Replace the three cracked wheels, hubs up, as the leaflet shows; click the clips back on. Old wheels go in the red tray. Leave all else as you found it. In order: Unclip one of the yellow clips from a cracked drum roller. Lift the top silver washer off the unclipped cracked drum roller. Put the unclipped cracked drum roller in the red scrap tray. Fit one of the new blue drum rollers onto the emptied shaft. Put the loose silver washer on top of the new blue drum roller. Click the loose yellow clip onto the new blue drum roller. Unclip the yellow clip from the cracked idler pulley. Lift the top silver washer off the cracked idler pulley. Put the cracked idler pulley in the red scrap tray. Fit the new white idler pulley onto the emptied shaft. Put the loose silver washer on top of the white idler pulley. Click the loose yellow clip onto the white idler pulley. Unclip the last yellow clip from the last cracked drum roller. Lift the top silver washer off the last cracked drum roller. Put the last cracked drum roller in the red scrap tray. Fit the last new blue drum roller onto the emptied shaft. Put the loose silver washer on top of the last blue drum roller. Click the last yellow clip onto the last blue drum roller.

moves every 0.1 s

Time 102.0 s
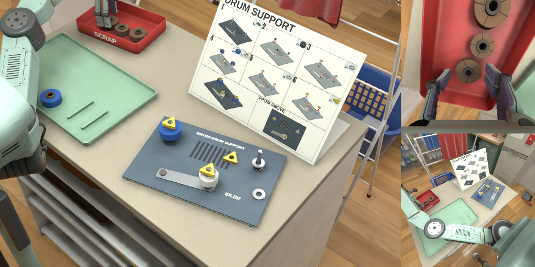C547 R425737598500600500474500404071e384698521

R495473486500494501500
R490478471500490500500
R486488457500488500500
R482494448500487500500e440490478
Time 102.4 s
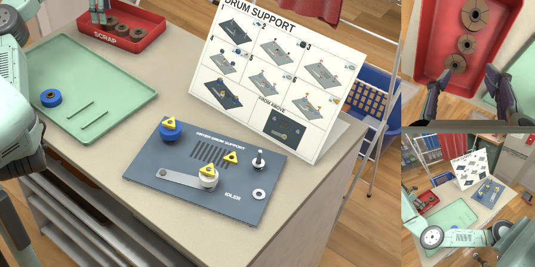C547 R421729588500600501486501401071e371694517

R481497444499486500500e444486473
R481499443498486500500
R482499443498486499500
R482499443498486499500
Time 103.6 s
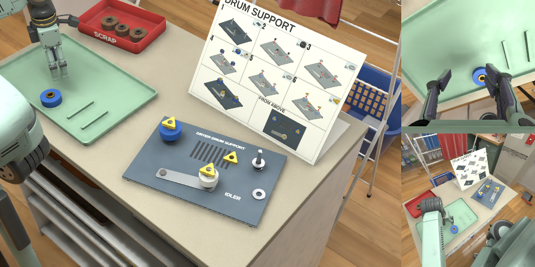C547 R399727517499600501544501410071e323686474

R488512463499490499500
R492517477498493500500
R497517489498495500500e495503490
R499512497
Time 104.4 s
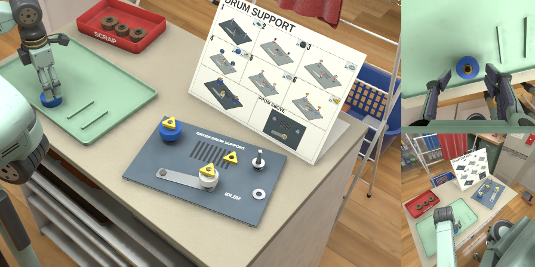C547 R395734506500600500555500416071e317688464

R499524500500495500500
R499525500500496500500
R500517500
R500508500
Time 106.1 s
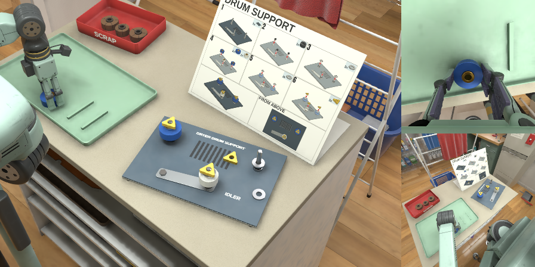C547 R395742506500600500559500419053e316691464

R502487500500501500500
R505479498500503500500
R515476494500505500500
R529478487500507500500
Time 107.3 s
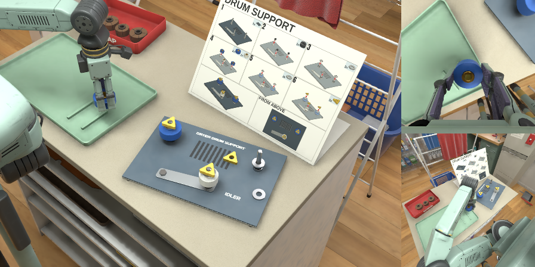C547 R440725487499600500528500404053e350680500

R551491478500510499500e565501536
R551491478500510499500e566503530
R551491478500510499500e564496519
R550491478500510499500e566500514
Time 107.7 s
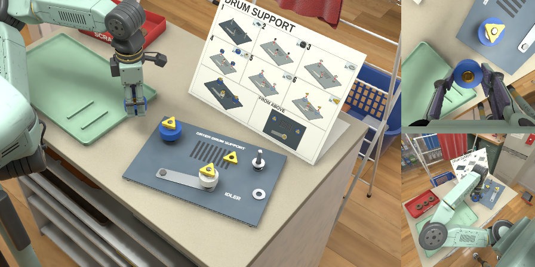C547 R462721477499600500514500401053e378679512

R550491478500510499500e565499508
R551491478500511499500
R551490477500511499500e563498497
R551491477500510499500e564506495
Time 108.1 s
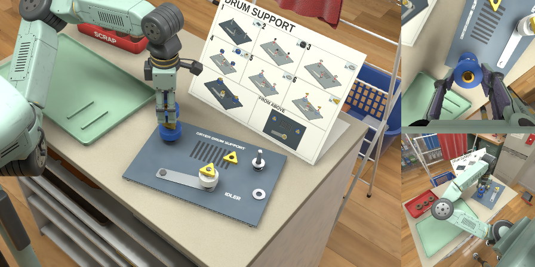C547 R483717468499600500499500400053e404678514

R551492479500510499500e560504490
R551491479500510499500
R551490478500510499500
R551491478500511499500
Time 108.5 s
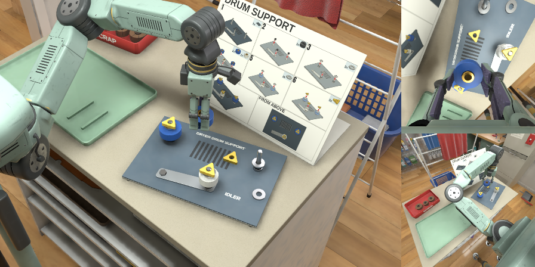C547 R504714459499600500484499401053e428678507

R552491478500511499500
R550491479500510499500
R550494479500510499500
R549502480500510498500
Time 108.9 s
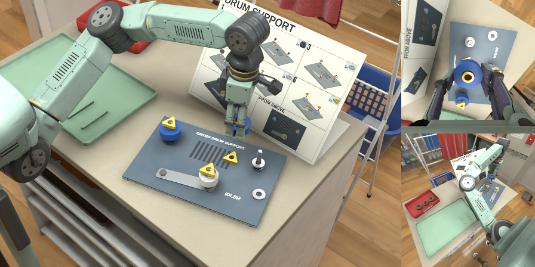C547 R525711449498600499470499405053e449677494

R541513483501509498500
R530523488500507499500
R517526494500505499500
R508524499500504499500
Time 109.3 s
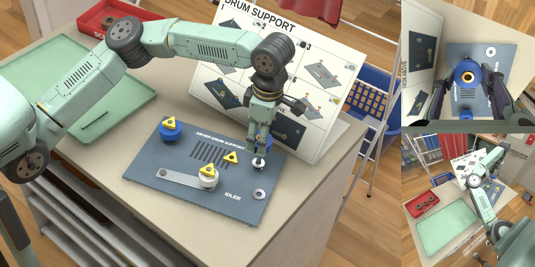C547 R536720445499600500461500408053e459682487

R503516501
hold
R500501501
hold
hold
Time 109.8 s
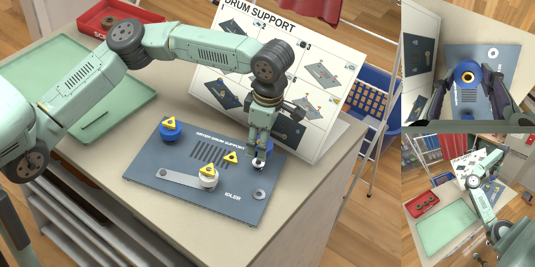C547 R536723445500600500460500408053e460684488

R500502500
R500505500
R500508500
R500510500
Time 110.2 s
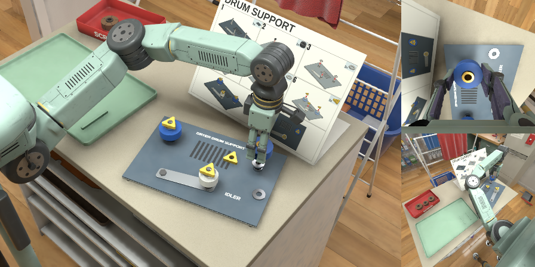C547 R536725445500600500460500408053e460685488

R500518500
R500525500
R500523500
R500515500
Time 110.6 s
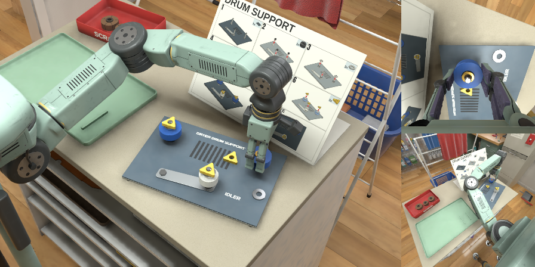C547 R536734445500600500460500408053e460688490

R499506500
hold
hold
R500500500500501500516
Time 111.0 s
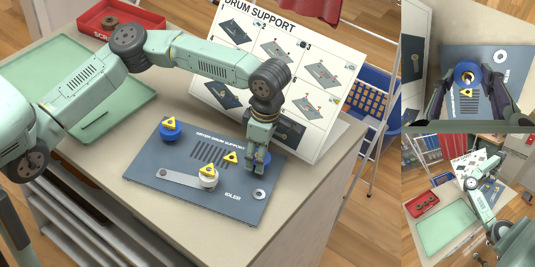C547 R536735445500600500460500409053e460689491

R500498500
R500492500500500500500
R500484500
R500476500
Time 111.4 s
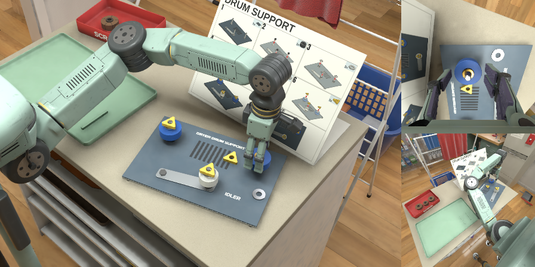C547 R536731445500600500459500409070e460688490

R500472498
R500473489500498500500
R500478478500495500500
R499484469500493500500
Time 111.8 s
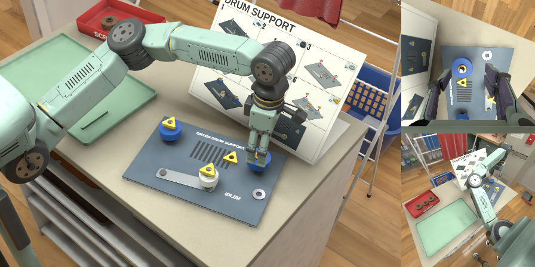C547 R536720439500600500464500407070e461682485

R499491464500492500500
R499506467500493500500
R499522474500494500500
R500534483500494500500
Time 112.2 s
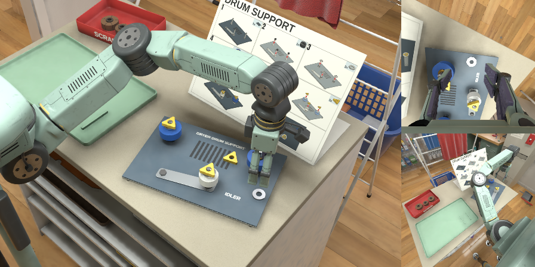C547 R535725426500600500473500404070e465682480

R500539490500494500500
R500533496500496500500
R500524499499497500500
R500512500
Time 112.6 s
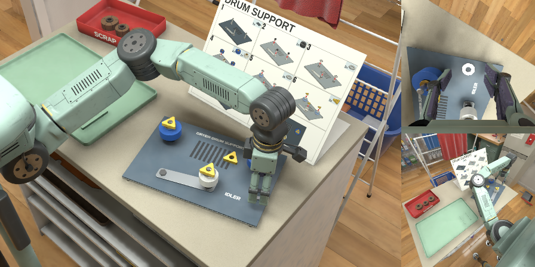C547 R536737425500600500479500402070e466687481

hold
hold
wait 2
R499505500500500500472
R498511499
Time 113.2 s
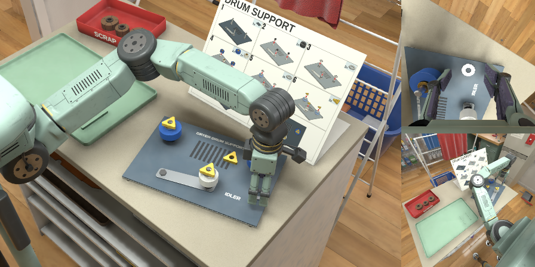C547 R535738425500600499479499402070e466688482

R499512500
R500508500
hold
R500501500
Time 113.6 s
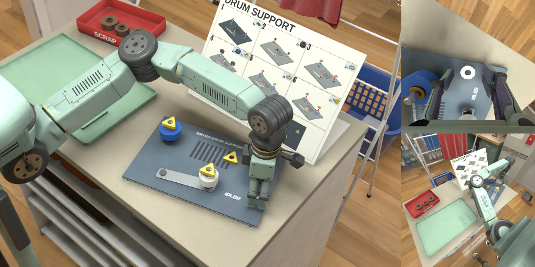C547 R535742424500600499479499402057e466689483

hold
hold
hold
hold
R500500500500500500460
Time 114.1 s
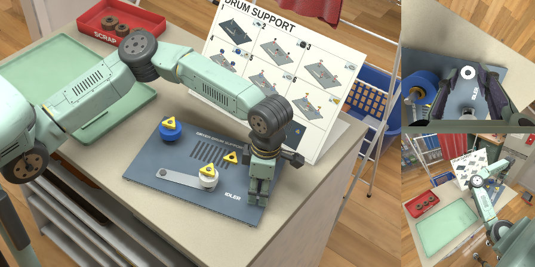C547 R535742425500600499479499402042e466689483

R500500500500500500460
R500500500500500500460
hold
hold
